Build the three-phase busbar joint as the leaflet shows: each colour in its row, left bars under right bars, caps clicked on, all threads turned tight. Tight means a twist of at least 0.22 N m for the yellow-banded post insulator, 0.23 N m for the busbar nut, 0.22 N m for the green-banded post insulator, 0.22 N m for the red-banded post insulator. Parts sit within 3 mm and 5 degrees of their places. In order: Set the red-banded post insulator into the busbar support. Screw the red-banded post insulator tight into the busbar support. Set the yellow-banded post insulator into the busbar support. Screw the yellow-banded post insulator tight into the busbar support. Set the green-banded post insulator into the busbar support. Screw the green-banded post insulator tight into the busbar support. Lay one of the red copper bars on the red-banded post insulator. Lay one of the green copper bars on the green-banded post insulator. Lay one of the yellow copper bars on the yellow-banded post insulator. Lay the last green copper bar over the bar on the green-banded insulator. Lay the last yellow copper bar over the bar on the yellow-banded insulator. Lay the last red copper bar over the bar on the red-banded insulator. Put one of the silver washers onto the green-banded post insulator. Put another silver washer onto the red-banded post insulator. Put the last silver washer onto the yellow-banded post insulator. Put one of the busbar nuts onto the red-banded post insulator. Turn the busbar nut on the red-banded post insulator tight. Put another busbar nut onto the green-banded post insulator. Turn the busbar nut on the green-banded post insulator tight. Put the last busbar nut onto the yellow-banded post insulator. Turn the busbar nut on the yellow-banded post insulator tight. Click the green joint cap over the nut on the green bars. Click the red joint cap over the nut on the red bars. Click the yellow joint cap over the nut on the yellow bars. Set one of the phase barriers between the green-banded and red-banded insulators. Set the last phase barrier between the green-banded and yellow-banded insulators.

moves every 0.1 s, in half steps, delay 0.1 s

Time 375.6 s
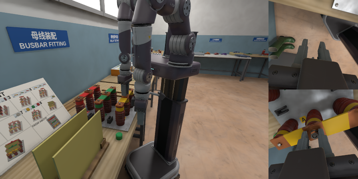C523 R485584430501600498533501594025e489458440 L509594373501600500521500598027e511467377

R502498501499384502500
R502500501500384503500
R502500501500386503500
R502500501499386502500
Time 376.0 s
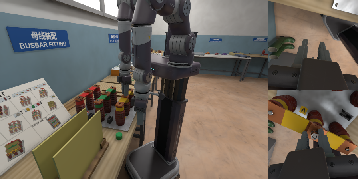C523 R485584430501600498458502591025e489458441 L509594373501600500521500598027e511467377

R502498501499384502500
R503498502500384503500
R503498502500384503500
R502500501499384502500
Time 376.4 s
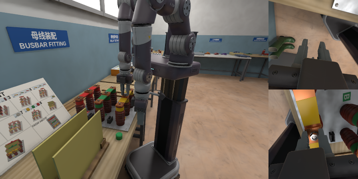C523 R485584430500600498404501527025e490458442 L509594373501600500521500598027e511467377

R502500501499386502500
R502498504499386502500
R500498503499384502500
R500498503499384502500
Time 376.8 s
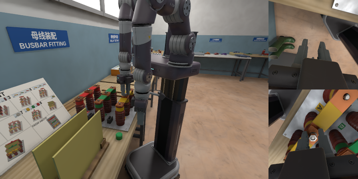C523 R485584430500600498424499435025e491458444 L509594373501600500521499598027e511467377

R500500503500384500500
R500500503500384500500
R500498500499384502500
R500498500498410503484
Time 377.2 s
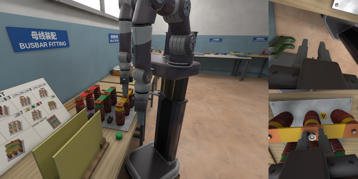C523 R486584430501600499501499400025e491459445 L509594373501600500521500598027e511467377

R500498500499456502500
R500498493497488500500
hold
R500498493497528500500
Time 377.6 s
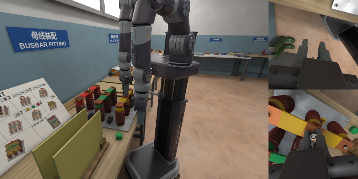C523 R485584431501600499542499409016e491459446 L508594373501600500521500598027e511467377

R500498493498574499500
R500498493498606499500
R500498493498618499500
R500498493500620497500
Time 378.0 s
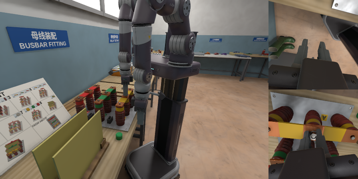C523 R485584431500600499498499400016e490458444 L509594373501600500521500598027e511467377

R500498493500620497500
R500498493498620499500
R501498496498620499500
R501498496498618496500e500500507
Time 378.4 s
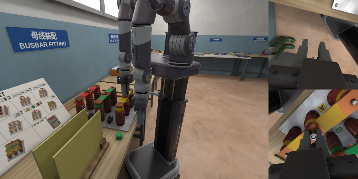C523 R486584431500600499422500438016e489458441 L508594373501600500521500598027e511467377

R501498496498620496500
R501498496498620499500
R500498497498620499500
R500498497498620496500
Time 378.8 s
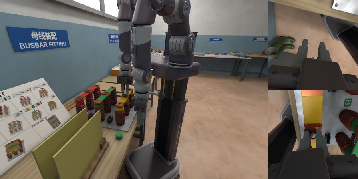C523 R486584430500600498402500520016e489458441 L508594373501600500521500598027e512467377

R501498498500620497500
R501498498498620499500
R501498498498620499500
R501498498497618498500
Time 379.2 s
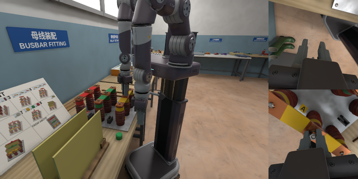C523 R485584430500600499452501588016e489458440 L508594373501600500521500598027e512467377

R501498498497620498500
R501498498497620498500
R501498498498618499500
R501498498498618499500
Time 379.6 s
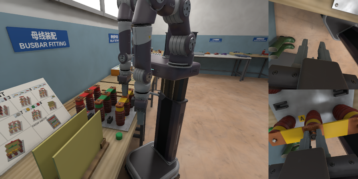C523 R485584430500600498537501593016e489458440 L509594373501600500521500598027e512467377

R501498498498620499500
R501498498498620499500
R501498498498620499500
R501498498498592499500
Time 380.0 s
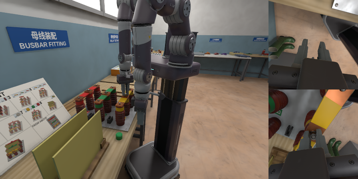C523 R485584430500600499591500542016e489458439 L509594373501600500521500598027e512467377

R501498498497546500500
hold
hold
hold
